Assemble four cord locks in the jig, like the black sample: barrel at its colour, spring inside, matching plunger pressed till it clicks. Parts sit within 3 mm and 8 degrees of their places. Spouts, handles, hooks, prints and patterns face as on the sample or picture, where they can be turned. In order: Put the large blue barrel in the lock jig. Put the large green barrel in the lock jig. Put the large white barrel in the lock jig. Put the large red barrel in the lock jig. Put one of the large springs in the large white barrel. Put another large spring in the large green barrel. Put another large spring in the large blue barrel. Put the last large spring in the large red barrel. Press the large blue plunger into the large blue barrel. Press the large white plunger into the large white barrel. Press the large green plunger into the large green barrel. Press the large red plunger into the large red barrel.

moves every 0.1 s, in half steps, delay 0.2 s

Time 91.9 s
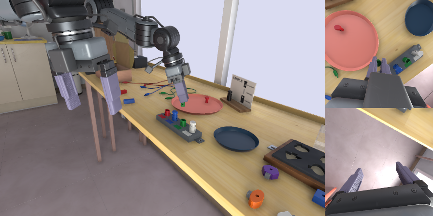C524 R468540335511599505593491463094e379495366 L523562402531594489465500406014e440488466

L495492436500554502500
L495492438498554500500
L494494442498548500500
L493496446500540500500
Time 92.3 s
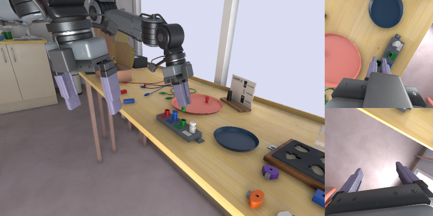C524 R468540335511599505593491463094e379495366 L522560388523595477430500429014e443491460

L495500462500524500500
L498506480
hold
L500502498
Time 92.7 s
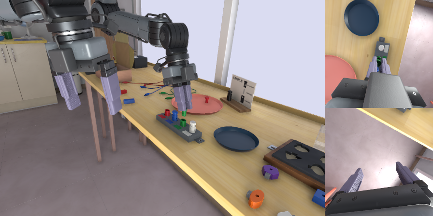C524 R468540335511599505593491463094e379495366 L521560379518595473417500444014e447493456

hold
hold
L500506502
L500512502
L500514500
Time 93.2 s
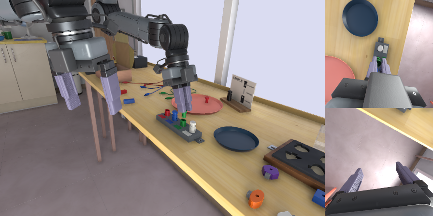C524 R468540335511599505593491463094e379495366 L521561379518595473417500444014e447493456

L502514498
L500516500
L500516500
L500512500
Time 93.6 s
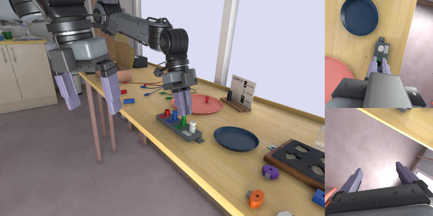C524 R468540335511599505593491463094e379495366 L521564379518595473417500444014e449493456

hold
hold
L500502500
hold
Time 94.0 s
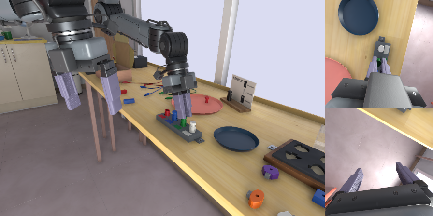C524 R468540335511599505593491463094e379495366 L521566379518595473417500444014e449493456

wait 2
L498510502
L497516505
L495522505
L495526507
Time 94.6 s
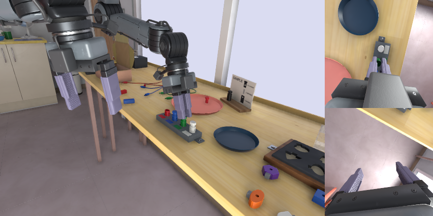C524 R468540335511599505593491463094e379495366 L521566379519594473417500444014e449493457

L493528507
hold
hold
L491532508
